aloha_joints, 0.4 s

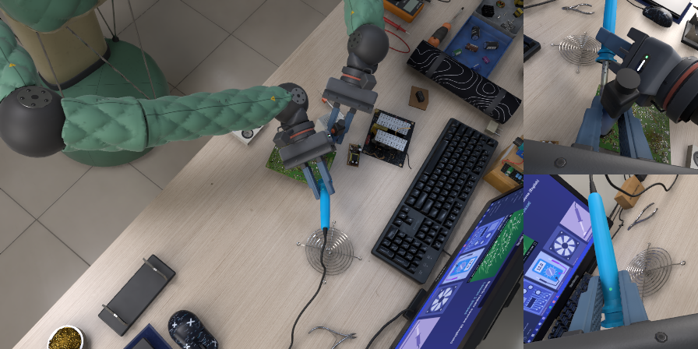R joints 100 13 -113 85 27 -85 -36, 1005 22 121, 89 -36 -28, -46 -70 -55, 19. L joints 94 46 -97 90 -57 37 -36, 936 133 135, 33 -75 -57, -90 -43 3, 18. Torso joints 473. Base. Camera 1111 -373 1036, -23 33 -92, 72 69 7
[1.643, 0.802, -1.692, 1.576, -0.992, 0.639, -0.632, 0.16, 1.744, 0.223, -1.977, 1.482, 0.475, -1.479, -0.620, 0.17, 0.473, 0.000, 0.000, 0.000]

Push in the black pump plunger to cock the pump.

[1.657, 0.797, -1.709, 1.582, -1.019, 0.634, -0.615, 0.00, 1.744, 0.222, -1.978, 1.483, 0.473, -1.481, -0.619, 0.00, 0.473, 0.000, 0.000, 0.000]
